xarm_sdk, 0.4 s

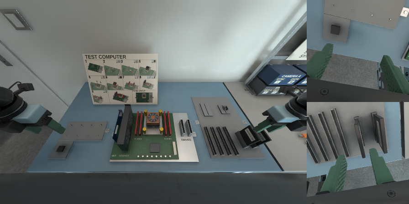R 356 -432 150, 0 0 -100, -1 -100 0, 38. L 339 375 177, 0 -1 -100, 0 -100 1, 78. Base. Head 0 50. Camera 182 0 523, 64 0 -77, 0 -100 0
right.set_servo_cartesian([356.4, -431.8, 150.0, -179.8, -0.1, -0.3])
right.set_gripper_position(292)
left.set_servo_cartesian([339.3, 375.0, 177.2, 179.7, 0.0, -0.3])
left.set_gripper_position(602)
base.move(0.0, 0.0, 0.0)
head.move(0.0, 50.1)

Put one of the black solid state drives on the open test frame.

right.set_servo_cartesian([364.1, -437.6, 114.5, -179.8, -0.1, -0.3])
right.set_gripper_position(159)
base.move(0.1, 0.0, 0.0)
head.move(0.1, 50.1)
